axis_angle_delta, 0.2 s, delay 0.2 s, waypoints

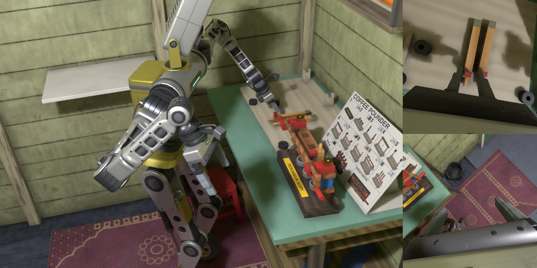R 335 -471 422, 42 0 -91, 0 -100 0, 110. L 327 449 87, 43 25 -87, 50 -87 0, 33. Base. Camera 623 -1301 1162, -30 77 -57, 95 32 -7

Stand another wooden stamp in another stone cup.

right position: 0.1 0.0 0.0; rotation: -0.11 0.98 -0.13 0.8
left position: 0.0 0.0 -0.5; rotation: -0.41 0.69 0.60 0.1
base: 0.0 0.0 0.0
